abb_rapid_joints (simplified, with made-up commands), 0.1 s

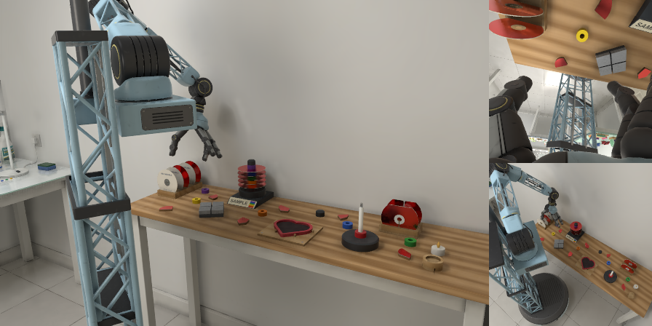R joints -94 64 -51 114 64 64 51, 317 422 1015, -31 -18 -94, 64 -76 -6, 131, tips 0 -78 176, 30 125 157, 0 76 178, -30 125 157. Torso joints 756. Camera -195 -1181 1403, 42 87 -25, 90 -44 -3
MoveAbsJ [-94.0,64.4,-51.0,114.3,63.7,63.7,51.2], v10, fine, tool0;
g_MoveTo 130.8;
Set_thumb [0.0,-78.4,176.2];
Set_index [30.3,124.6,156.8];
Set_middle [0.0,75.7,177.8];
Set_ring [-30.3,124.6,156.8];
Set_torso [755.6];

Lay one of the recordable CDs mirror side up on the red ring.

MoveAbsJ [-96.7,66.7,-50.7,108.1,62.9,68.7,64.5], v400, fine, tool0;
Set_index [30.3,125.5,156.7];
Set_middle [0.0,75.0,178.6];
Set_ring [-30.3,125.5,156.7];
